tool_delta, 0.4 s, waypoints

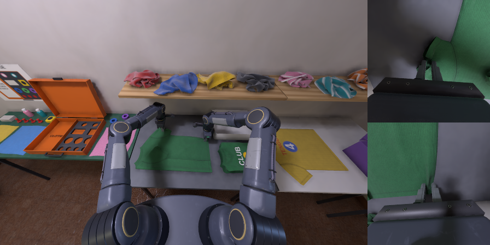R 159 758 518, 0 100 0, 4 0 100, 14. L -164 758 610, 0 100 1, -4 1 -100, 14. Base. Head 0 48. Camera 772, 0 74 67, 100 0 0

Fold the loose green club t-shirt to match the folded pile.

R500496503500500500494 L499504503499500500494 B500500500 E501500
